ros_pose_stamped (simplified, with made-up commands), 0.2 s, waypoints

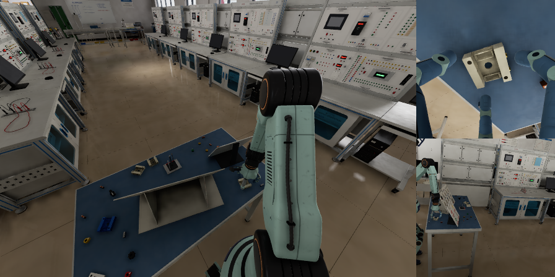R 268 -244 35, 0 0 -100, 43 -90 0, 83, tips 0 -50 147, 43 25 147, -43 25 147. Base. Camera 41 164 748, 61 -41 -68, -56 -83 0
pose: {position: {x: 0.2684, y: -0.2439, z: 0.0348}, orientation: {x: -0.975, y: -0.223, z: 0.001, w: 0.000}}
gripper: {position: 0.0833}
thumb: {thumb_x: 0.0000, thumb_y: -0.0499, thumb_z: 0.1468}
index: {index_x: 0.0430, index_y: 0.0248, index_z: 0.1466}
middle: {middle_x: -0.0429, middle_y: 0.0247, middle_z: 0.1466}
base: {forward: 0.0000, left: 0.0000, turn_left: 0.000}

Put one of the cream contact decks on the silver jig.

pose: {position: {x: 0.2675, y: -0.2435, z: 0.0185}, orientation: {x: -0.975, y: -0.221, z: 0.001, w: 0.000}}
gripper: {position: 0.0840}
thumb: {thumb_x: 0.0000, thumb_y: -0.0498, thumb_z: 0.1468}
index: {index_x: 0.0431, index_y: 0.0247, index_z: 0.1468}
middle: {middle_x: -0.0432, middle_y: 0.0247, middle_z: 0.1468}
base: {forward: 0.0001, left: -0.0001, turn_left: 0.000}
